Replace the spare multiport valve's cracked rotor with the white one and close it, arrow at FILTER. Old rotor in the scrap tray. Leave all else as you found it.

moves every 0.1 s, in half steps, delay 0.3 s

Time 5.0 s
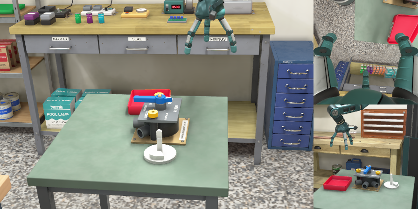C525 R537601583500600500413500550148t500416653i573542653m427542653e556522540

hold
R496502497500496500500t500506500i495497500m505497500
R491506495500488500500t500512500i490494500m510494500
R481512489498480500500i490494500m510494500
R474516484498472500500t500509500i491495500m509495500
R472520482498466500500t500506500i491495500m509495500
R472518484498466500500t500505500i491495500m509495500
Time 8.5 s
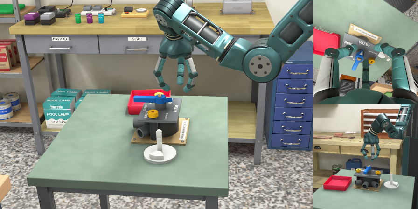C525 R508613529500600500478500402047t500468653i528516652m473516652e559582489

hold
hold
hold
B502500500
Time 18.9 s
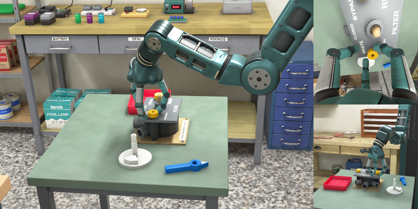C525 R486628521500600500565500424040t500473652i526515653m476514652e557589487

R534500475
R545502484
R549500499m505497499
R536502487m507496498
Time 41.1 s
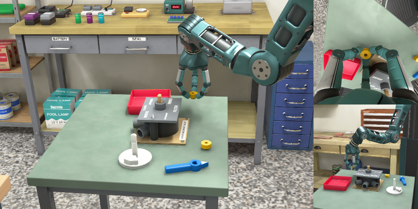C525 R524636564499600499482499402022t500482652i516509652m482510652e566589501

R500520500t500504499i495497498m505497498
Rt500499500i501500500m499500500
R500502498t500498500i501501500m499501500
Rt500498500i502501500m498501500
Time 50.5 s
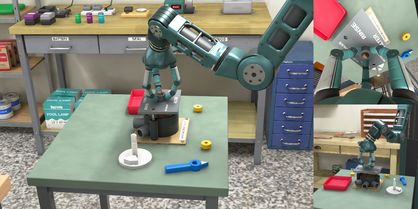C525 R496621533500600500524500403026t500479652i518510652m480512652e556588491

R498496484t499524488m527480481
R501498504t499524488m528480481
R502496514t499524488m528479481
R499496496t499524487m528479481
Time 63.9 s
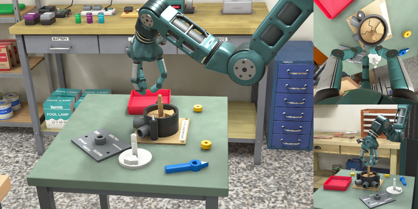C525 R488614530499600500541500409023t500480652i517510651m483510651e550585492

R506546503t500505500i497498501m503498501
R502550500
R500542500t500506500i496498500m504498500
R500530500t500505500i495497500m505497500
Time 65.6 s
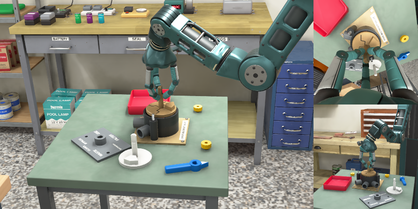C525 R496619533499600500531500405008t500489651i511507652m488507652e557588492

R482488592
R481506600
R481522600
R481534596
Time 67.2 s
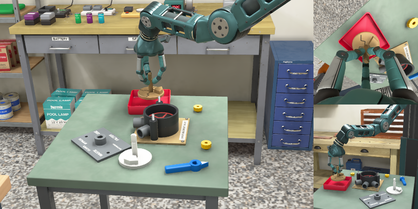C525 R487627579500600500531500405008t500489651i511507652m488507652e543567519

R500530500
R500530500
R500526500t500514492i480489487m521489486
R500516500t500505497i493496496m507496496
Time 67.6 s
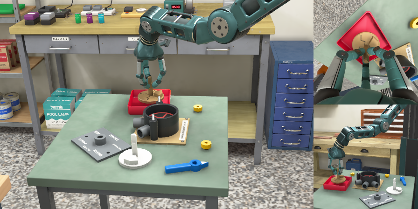C525 R487632579500600500531500405008t500489651i511507652m488507652e542567519

R500508500t500499500i501500500m499500500
Rt500499500
Rt500498500i501501500m499501500
Rt500498500i502501500m498501500
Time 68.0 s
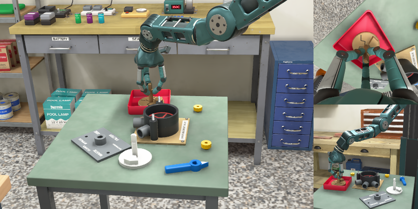C525 R487637579500600500531500405009t500489652i512507652m488507652e541565520

Rt500494500i505503500m495503500
Rt500493500i506503500m494503500
R500490500i504502500m496502500
R500472500
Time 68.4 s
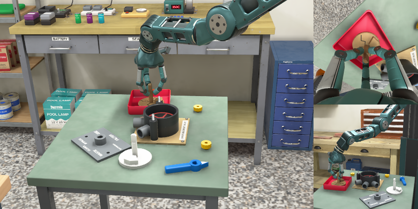C525 R487637579500600500531500405015t500486652i514508652m486508653e541565520

R500458500
R500448498500502500500
R500448488500504500500t500499501
R498456471500508500500
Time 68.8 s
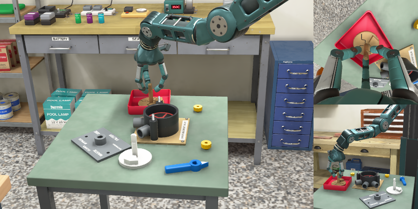C525 R487634579500600500531500405026t500479652i519511652m481511653e542566519

R494466445500512498500
R492472422498516498500
R490482405498516500500
R489490399500518500500
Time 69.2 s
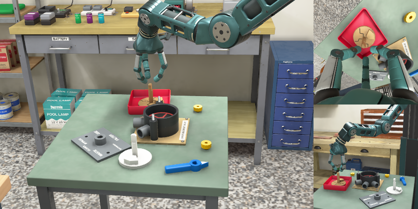C525 R487623574499600500527501404027t500478653i519511652m481511653e543569516

R489496397500518500500
R491498400498518500500
R491502400498518498500
R489504399498518498500
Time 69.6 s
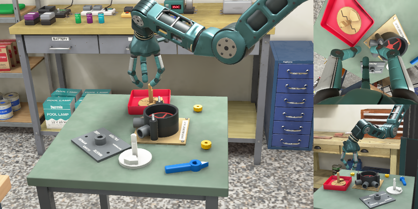C525 R484620554499600501514501401027t500478653i519511652m481511653e543576505

R489506399498518500500
R489506399500518500500
R491510400500518498500
R491512401498516500500
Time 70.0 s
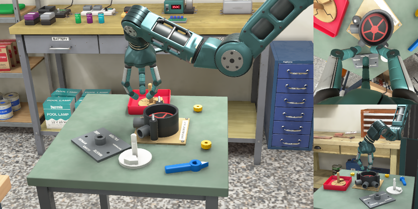C525 R482620531499600500500500400027t500478653i519511652m481511653e543580494

R490514403498516500500
R492514408498516500500
R491514424498514500500
R494516446498510500500
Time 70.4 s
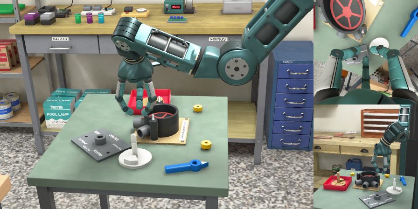C525 R480622509499600500487500401027t500478653i519511652m481511653e542581484

R496512471500506500500
hold
hold
hold
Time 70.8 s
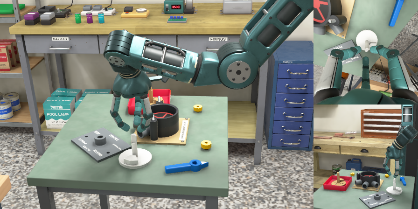C525 R479626494499600500478500403027t500478653i519511652m481511653e540580477

R500502500
R498516500
R496532501t500504500i498499500m503498500
R496542501t500506500i496498500m505497500
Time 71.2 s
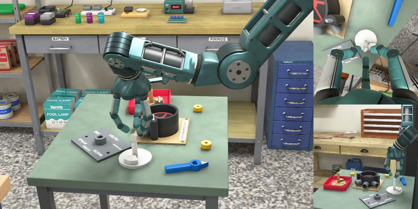C525 R479626494499600500477500403027t500478653i519511652m481511653e540580476

R498548500t500506500
R500540500t500506500i496498500m505497500
R500526500t500506500i496498500m505497500
R500512500t500506500i496498500m505497500
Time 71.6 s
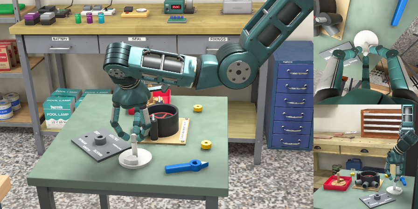C525 R478633494499600500477500403020t500482653i517510652m484509653e540580476

Rt500501499i498499500m501499499
Rt500508495i490494494m511494493
Rt500516490i480489487m520488486
R500498500t500522487i474485481m527485480
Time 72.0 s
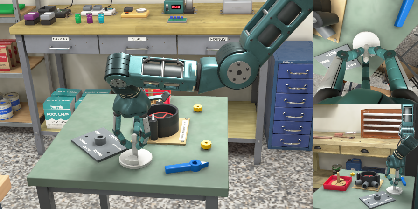C525 R478638494499600500477500403012t500487654i514508653m488507654e540580476

R500482502500494500500m526485481
R502462502500486500500t500520488
R505444509500478500500
R508434515500470500500m525486482
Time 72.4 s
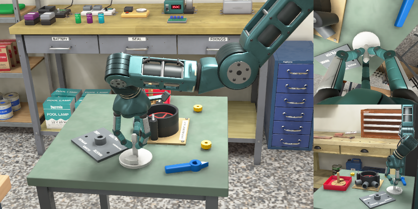C525 R478638494499600500478500402008t500489652i512507652m489506652e540580476

R512432526500466500500
R517436535500466498500
R520442543500466498500
R523448550500464500500
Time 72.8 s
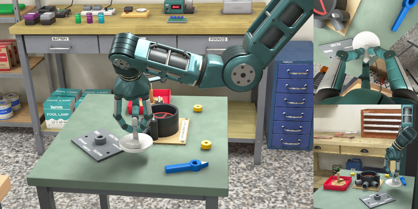C525 R479625497499600500496500400008t500489652i512507652m489506652e543582477

R526458555500464500500
R528466559500466500500
R529474565500466500500
R530484567500466498500
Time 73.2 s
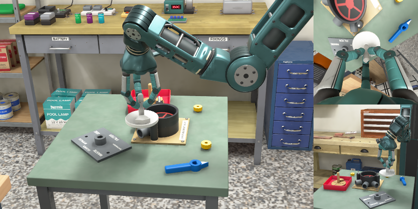C525 R484613507499600500523500403008t500489652i512507652m489506652e546584481

R530496567500464500500
R531508565500464500500
R528526557500466500500
R523540548502468500500
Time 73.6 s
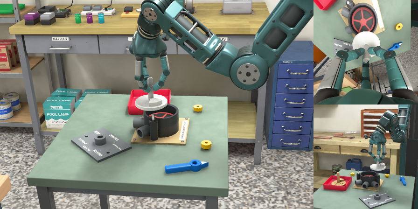C525 R490608521500600500547500412008t500489652i512507652m489506652e551586488

R516546529502474500500
R506540513500480500500
R501522504500490500500
R500506500
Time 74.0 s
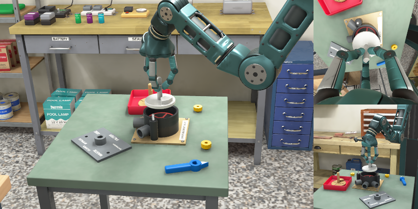C525 R495613532500600500566500425008t500489652i512507652m489506652e558588493

hold
hold
R498508498500496500500
R498520498500492500500
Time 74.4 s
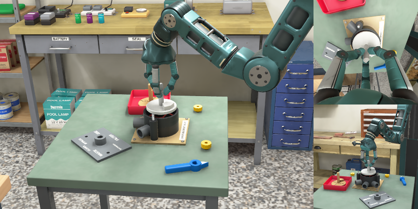C525 R496619533500600500573500431008t500489652i512507652m489506652e561590493

R498526498
R500528500500498500500
R500526500
R500522500t500515492i480489487m520489487
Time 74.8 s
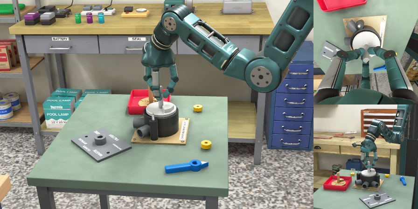C525 R496622533500600500575500434008t500489652i512507652m489506652e562590492

R500516500t500505498i493496497m507496497
R500508500t500499500i501500500m499500500
Rt500499500
Rt500498499i501501499m499501499
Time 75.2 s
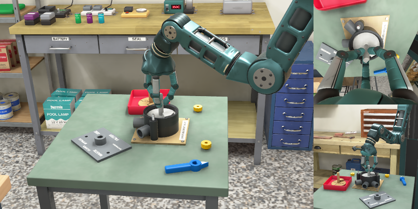C525 R496627533500600500575500434009t500489652i512507652m489506652e563591491

Rt500498499i502501499m498501499
Rt500494500i505503500m495503500
Rt500493500i506503500m494504500
Rt500494501i504502501
Ri501500500
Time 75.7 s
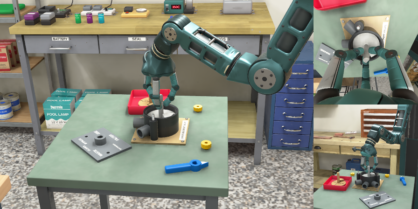C525 R495628533500600500575500434015t500485652i515509652m487508652e564591491

R500500500500510500500
R500500500500530500500i499500500
R500500500500550500500m500500501
R500500500500562500500
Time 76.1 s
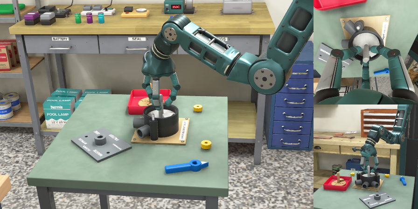C525 R496628533500600500575500433027t500479652i519511652m481511652e564591491

R498500500500564500500t500505500i497498501m503498501
R498500500500560500500i496498500m505497500
R500500500500544500500t500505500i496498500
R500498500500522500500t500505500i495497500m505497500
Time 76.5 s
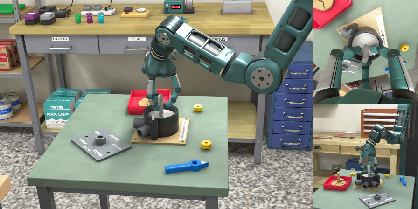C525 R496628533500600500544500410027t500479653i519511652m481511653e561590491

Rt500505500i496497500m505497500
Rt500505500i496497500m505497500
R500500500t500501500i499500500m505497500
Rt500505498i494496497m506497497
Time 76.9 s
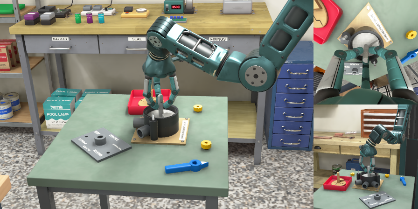C525 R496628533499600500518500402016t500484653i515509653m486508653e557588491

Rt500513493i484491490m515491490
R500502500500492500500t500517490i479488486m519489486
R500500500500480500500t500516491i480488487
R500498500500466500500t500515492
